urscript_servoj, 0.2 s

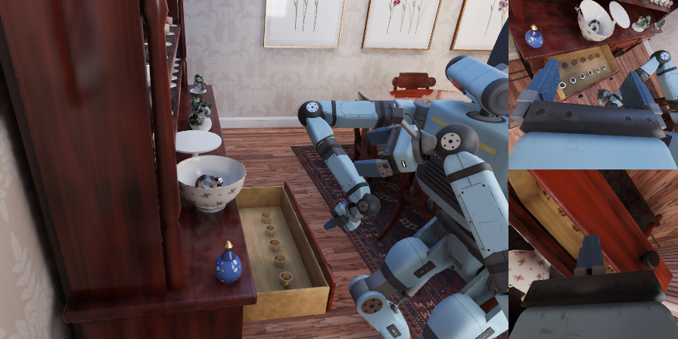R joints 89 16 -128 123 -132 99 -108, 427 -138 167, 53 -42 -73, -51 53 -68, 0. L joints 63 47 -29 129 -108 71 46, 516 192 610, 64 -66 -39, -56 -75 36, 94. Torso joints 333. Camera 896 871 931, -16 -88 -46, -99 16 4
servoj([1.5538, 0.2723, -2.2288, 2.1466, -2.3085, 1.7214, -1.8890]) # right
rq_move(255) # right
servoj([1.0949, 0.8247, -0.5027, 2.2546, -1.8813, 1.2406, 0.8103]) # left
rq_move(0) # left
set_torso([0.333])

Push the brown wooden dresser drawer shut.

servoj([1.5230, 0.2083, -2.3393, 2.1201, -2.4339, 1.7132, -1.9147]) # right
